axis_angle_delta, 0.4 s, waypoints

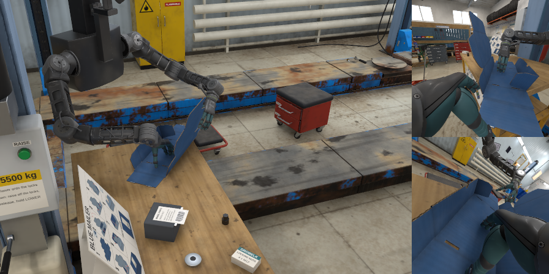R 551 -124 836, 7 3 -100, -22 98 2, 96, tips 16 -8 123, 21 106 124, 4 106 126, -12 107 122. L 513 221 865, -30 -49 -82, -74 66 -12, 96, tips 15 12 123, 21 -106 124, 4 -106 125, -13 -107 122. Base. Camera 1614 -1296 1879, -49 71 -51, 82 57 1

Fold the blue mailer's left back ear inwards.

right position: -0.6 0.0 -1.4; rotation: -0.98 0.20 0.03 2.5; gripper: 9.5; thumb: 0.1 0.0 0.1; index: 0.0 0.0 0.0; middle: 0.1 0.2 0.1
left position: 2.2 -4.5 -1.2; rotation: -0.13 0.99 0.04 2.2; thumb: 0.0 0.0 0.0; index: 0.0 0.0 0.0; middle: 0.0 -0.1 0.0; ring: -0.1 0.0 0.0
base: 0.0 0.0 0.0
